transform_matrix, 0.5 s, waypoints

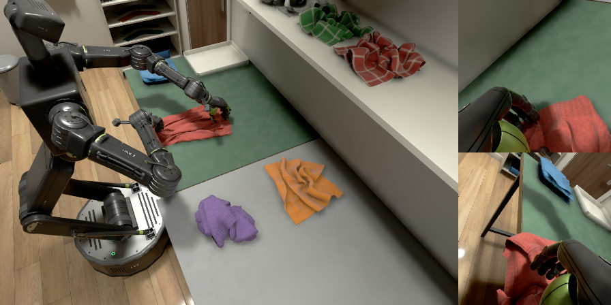R 289 -37 839, 4 -1 -100, 41 91 1, 52, tips 15 13 125, 21 80 126, 4 81 125, -12 81 122, -28 83 110. L 604 -53 828, 1 1 -100, -100 -1 -1, 40, tips 15 -22 124, 21 -75 126, 4 -78 125, -12 -73 122, -28 -76 110. Base. Camera 201 -1016 1803, 28 59 -76, 91 -42 0
right matrix: -0.913 0.407 0.037 0.289 0.407 0.913 -0.009 -0.037 -0.038 0.007 -0.999 0.839; gripper: 0.052; thumb: 0.015 0.013 0.125; index: 0.021 0.080 0.126; middle: 0.004 0.081 0.125; ring: -0.012 0.081 0.122; little: -0.028 0.083 0.110
left matrix: 0.007 -1.000 0.010 0.604 -1.000 -0.007 0.005 -0.053 -0.005 -0.010 -1.000 0.828; gripper: 0.040; thumb: 0.015 -0.022 0.124; index: 0.021 -0.075 0.126; middle: 0.004 -0.078 0.125; ring: -0.012 -0.073 0.122; little: -0.028 -0.076 0.110
base: 0.000 0.000 0.000

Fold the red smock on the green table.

right matrix: -0.919 0.395 -0.006 0.312 0.395 0.919 -0.006 -0.051 0.003 -0.008 -1.000 0.895; gripper: 0.063; thumb: 0.015 0.008 0.124; index: 0.021 0.085 0.126; middle: 0.004 0.086 0.125; ring: -0.012 0.085 0.122; little: -0.027 0.088 0.109
left matrix: -0.062 -0.998 0.014 0.590 -0.998 0.062 0.005 -0.021 -0.006 -0.014 -1.000 0.892; gripper: 0.062; thumb: 0.015 -0.009 0.124; index: 0.021 -0.085 0.125; middle: 0.004 -0.086 0.125; ring: -0.012 -0.085 0.122; little: -0.028 -0.088 0.109
